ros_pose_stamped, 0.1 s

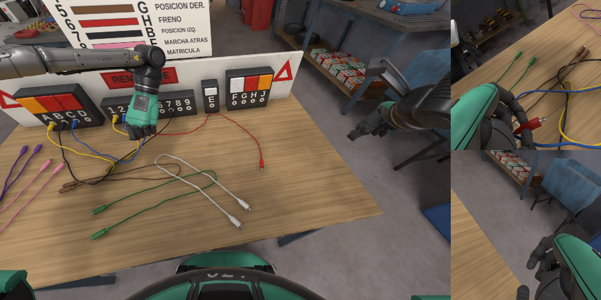R 430 -345 141, 20 16 -97, 64 -77 0, 13, tips 17 27 106, 17 67 107, 6 44 74, -9 40 66, -21 39 59. L 475 262 87, 9 27 -96, 100 -6 7, 0, tips 18 -35 106, 19 -56 108, 6 -45 62, -10 -42 56, -22 -41 51. Base. Head 0 46. Camera 128 0 452, 61 0 -79, 0 -100 0
right_pose: {position: {x: 0.4304, y: -0.3454, z: 0.1405}, orientation: {x: -0.932, y: -0.338, z: -0.122, w: 0.042}}
right_gripper: {position: 0.0131}
right_thumb: {thumb_x: 0.0171, thumb_y: 0.0273, thumb_z: 0.1064}
right_index: {index_x: 0.0174, index_y: 0.0670, index_z: 0.1074}
right_middle: {middle_x: 0.0064, middle_y: 0.0438, middle_z: 0.0740}
right_ring: {ring_x: -0.0095, ring_y: 0.0400, ring_z: 0.0658}
right_little: {little_x: -0.0210, little_y: 0.0388, little_z: 0.0595}
left_pose: {position: {x: 0.4750, y: 0.2623, z: 0.0872}, orientation: {x: -0.716, y: -0.684, z: -0.124, w: 0.067}}
left_gripper: {position: 0.0002}
left_thumb: {thumb_x: 0.0176, thumb_y: -0.0354, thumb_z: 0.1057}
left_index: {index_x: 0.0186, index_y: -0.0561, index_z: 0.1076}
left_middle: {middle_x: 0.0062, middle_y: -0.0451, middle_z: 0.0625}
left_ring: {ring_x: -0.0099, ring_y: -0.0423, ring_z: 0.0561}
left_little: {little_x: -0.0217, little_y: -0.0414, little_z: 0.0507}
base: {forward: 0.0000, left: 0.0000, turn_left: 0.000}
head: {pan: 0.000, tilt: 0.799}

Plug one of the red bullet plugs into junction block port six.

right_pose: {position: {x: 0.4302, y: -0.3454, z: 0.1406}, orientation: {x: -0.932, y: -0.338, z: -0.122, w: 0.042}}
right_gripper: {position: 0.0128}
right_index: {index_x: 0.0176, index_y: 0.0673, index_z: 0.1072}
right_middle: {middle_x: 0.0064, middle_y: 0.0439, middle_z: 0.0737}
right_little: {little_x: -0.0212, little_y: 0.0392, little_z: 0.0592}
left_pose: {position: {x: 0.4890, y: 0.2567, z: 0.0909}, orientation: {x: -0.807, y: -0.571, z: -0.148, w: 0.039}}
left_gripper: {position: 0.0000}
left_thumb: {thumb_x: 0.0201, thumb_y: -0.0550, thumb_z: 0.0934}
left_index: {index_x: 0.0229, index_y: -0.0373, index_z: 0.0942}
left_middle: {middle_x: 0.0062, middle_y: -0.0444, middle_z: 0.0630}
left_ring: {ring_x: -0.0104, ring_y: -0.0418, ring_z: 0.0567}
left_little: {little_x: -0.0213, little_y: -0.0415, little_z: 0.0506}
base: {forward: 0.0001, left: 0.0000, turn_left: 0.000}
